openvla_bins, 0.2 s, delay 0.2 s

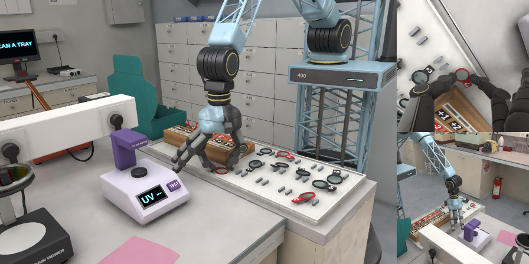R 63 89 880, 5 94 34, -99 8 -9, 27, tips 0 -26 176, 30 125 157, 0 24 178, -30 125 157. Camera 430, -5 -94 -35

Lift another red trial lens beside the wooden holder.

128 128 128 128 128 128 11 128 129 128 128 128 128 128 126 128 128 128 128
